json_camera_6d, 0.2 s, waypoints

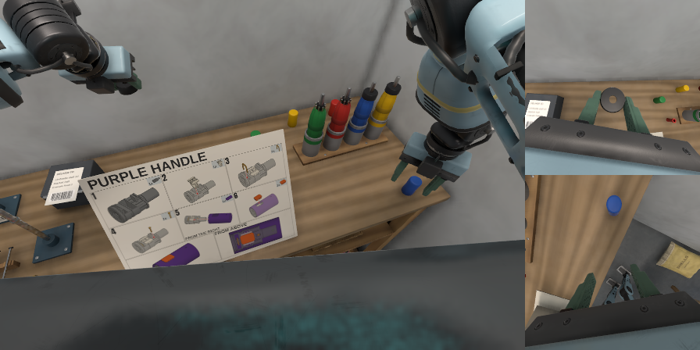R 353 18 597, 0 59 81, 83 45 -33, 62. L -300 -199 550, -5 -3 100, 100 -6 5, 40. Base. Head -4 54. Camera 657, 0 -59 -81
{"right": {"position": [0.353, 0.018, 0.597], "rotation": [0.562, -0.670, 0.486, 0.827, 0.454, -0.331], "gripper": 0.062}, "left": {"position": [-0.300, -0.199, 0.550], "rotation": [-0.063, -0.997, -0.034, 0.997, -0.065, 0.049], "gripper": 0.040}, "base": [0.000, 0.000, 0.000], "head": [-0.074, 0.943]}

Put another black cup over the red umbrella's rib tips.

{"right": {"position": [0.353, 0.018, 0.597], "rotation": [0.561, -0.670, 0.486, 0.828, 0.453, -0.331], "gripper": 0.062}, "left": {"position": [-0.300, -0.199, 0.550], "rotation": [-0.063, -0.997, -0.034, 0.997, -0.065, 0.049], "gripper": 0.001}, "base": [0.000, 0.000, -0.005], "head": [-0.074, 0.943]}
